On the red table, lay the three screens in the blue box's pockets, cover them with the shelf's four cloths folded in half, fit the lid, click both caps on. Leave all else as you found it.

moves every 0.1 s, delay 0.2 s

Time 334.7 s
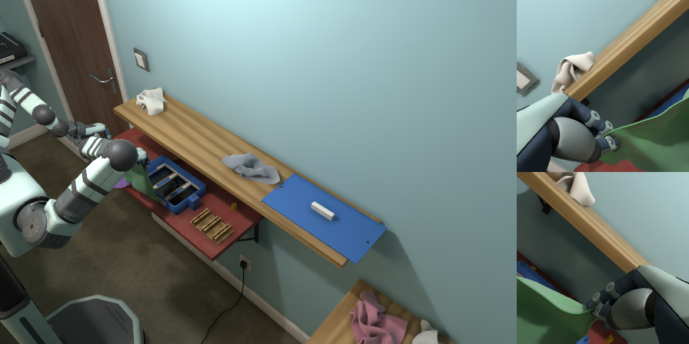C543 R395761535507594535567470568000t511541603i519542605m502541606r489539603e409687461 L357760563533594510440530425000t511467605i518458605m503461606r489461602e278699571

L500499499
hold
hold
hold
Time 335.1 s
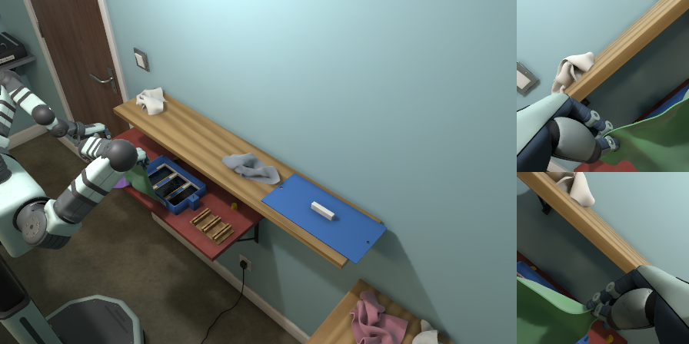C543 R394761534507594535566470568000t511541603i519542605m502541606r489539603e409687461 L357760562533594510440530425000t511467605i518458605m503461606r489461602e278699571

hold
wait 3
R500500499
R500501499 L500501499e499499500
R500504499 L501504500501501500500e499500500
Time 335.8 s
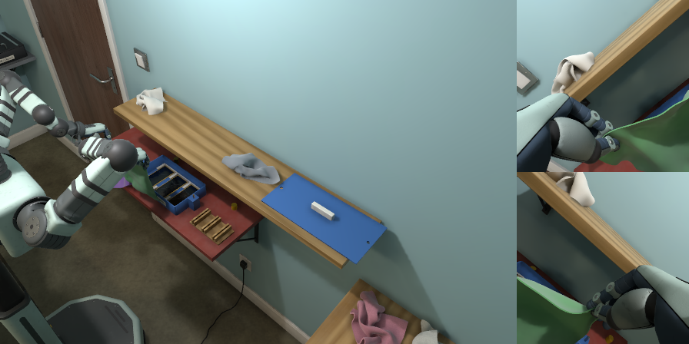C543 R395761534507594535566470568000t511541603i519542605m502541606r489539603e409687461 L357760562533594510440529425000t511467605i518458605m503461606r489461602e278699571

R500507500501499499500 L501507501501502499500e498504501
R501511501502498499500 L502512503502502498500e497507503
R501514502502497498500 L502516504502502498500e496510504
R502517502503498497500 L504518505502502497500
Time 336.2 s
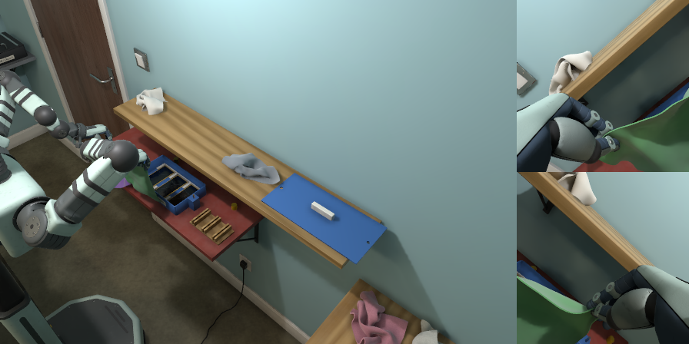C543 R395763535507593536565469569000t511541603i519542605m502541606r489539603e410688462 L358762563534593511439531427000t511467605i518458605m503461606r489461602e277699571

R503517502504498497500 L505518505503502496500
R503518504504498497500 L505518506504502496500
R505517504504499496500 L506518506505501496500
R506515505504500496500 L508515507505500496500
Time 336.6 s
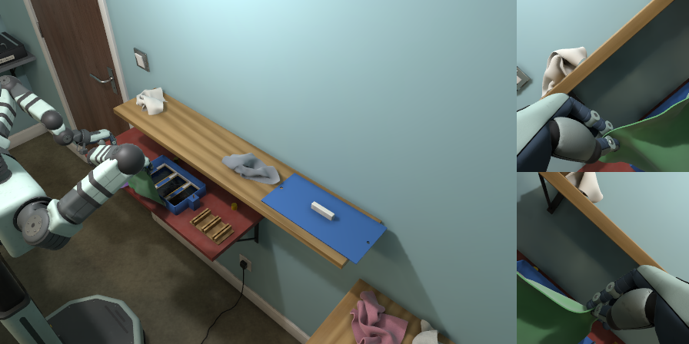C543 R396770537509591540562463569000t511541603i519542605m502541606r489539603e412694465 L360770566539591513438536430000t511468605i518458605m503461606r489461602e275706574

R508513507504500497500 L510512509504500497500
R510510509503500498500 L512509510503500498500
R513508509502500498500 L514507511502500498500
R514506510502500499500 L516505511502500498500
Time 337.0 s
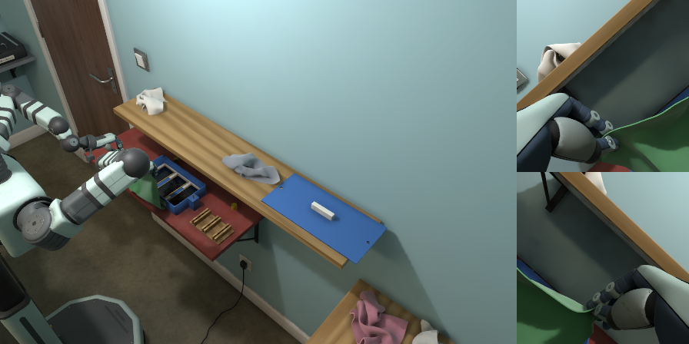C543 R400777540514588545560456567000t511541603i519542605m502541606r489539603e414701468 L364777571543588519440543433000t511468605i518458605m503461606r489461602e272718577

R514506510502500499500 L516504511502501498500
R514506511 L516505511
R513505512501500499500 L515505512501500499500e510508502
R514505512501499499500 L515505512501500499500
